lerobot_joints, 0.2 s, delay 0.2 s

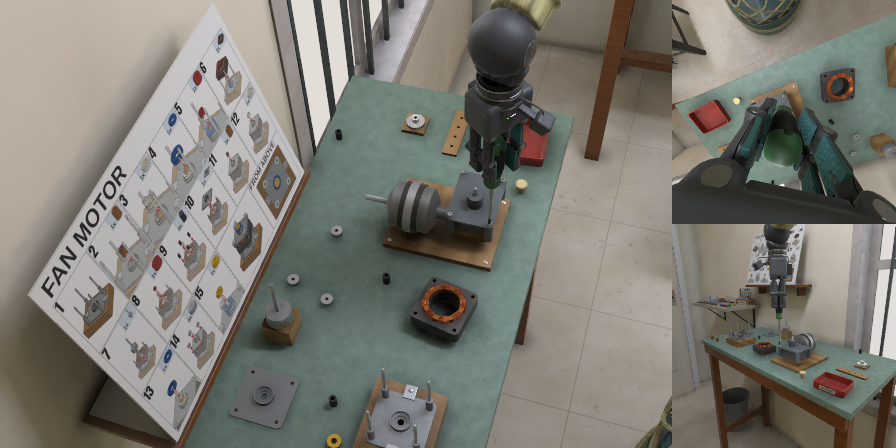R joints 123 33 54 120 -71 -64 111, 613 -69 243, -1 0 -100, 60 80 -1, 31. Torso joints 718. Camera 446 786 1278, 27 -53 -80, -93 -34 -9
{"j1.pos": 123.4, "j2.pos": 32.6, "j3.pos": 54.2, "j4.pos": 119.7, "j5.pos": -71.5, "j6.pos": -64.0, "j7.pos": 110.8, "grip.pos": 27, "t1.pos": 717.8}

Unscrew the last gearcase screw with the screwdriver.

{"j1.pos": 123.3, "j2.pos": 32.5, "j3.pos": 54.0, "j4.pos": 119.7, "j5.pos": -71.8, "j6.pos": -63.6, "j7.pos": 111.5, "grip.pos": 18, "t1.pos": 717.8}
